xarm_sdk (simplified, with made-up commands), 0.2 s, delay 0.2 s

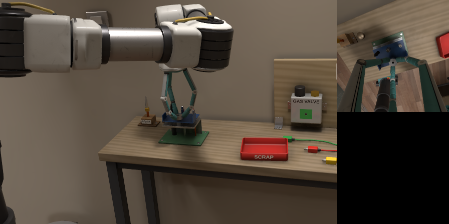R 584 -168 96, 0 0 -100, -58 -81 0, 19, tips 0 -16 199, 14 8 199, -14 8 199. Base. Camera -429 -867 597, 75 55 -37, 55 -83 -10
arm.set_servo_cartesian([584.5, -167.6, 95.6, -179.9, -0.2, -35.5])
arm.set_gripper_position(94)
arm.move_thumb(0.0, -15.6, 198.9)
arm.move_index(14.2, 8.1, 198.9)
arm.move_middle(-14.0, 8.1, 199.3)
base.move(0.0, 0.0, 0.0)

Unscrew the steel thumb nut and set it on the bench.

arm.set_servo_cartesian([584.3, -167.7, 96.4, -180.0, -0.3, 26.2])
arm.set_gripper_position(22)
arm.move_thumb(0.0, -2.5, 194.7)
arm.move_index(-1.7, -1.0, 192.9)
arm.move_middle(3.9, -2.0, 192.3)
